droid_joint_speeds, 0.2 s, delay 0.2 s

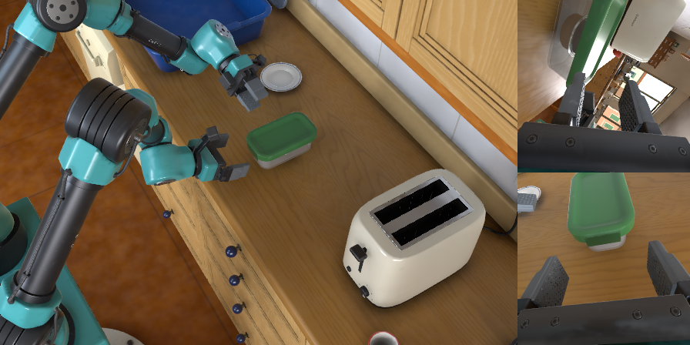R joints -28 40 122 46 -58 146, 599 -61 72, 92 -7 -37, -8 -100 0, 94. L joints -1 48 92 -118 -56 -29, 724 22 116, 6 -92 -39, 22 -37 90, 42. Camera 134 -908 1237, 33 52 -79, 83 -56 -2

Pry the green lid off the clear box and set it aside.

[0.12, 0.16, -0.18, -0.12, 0.04, 0.02, 0.00, 0.01, 0.14, -0.15, -0.11, -0.10, 0.00, 0.56]
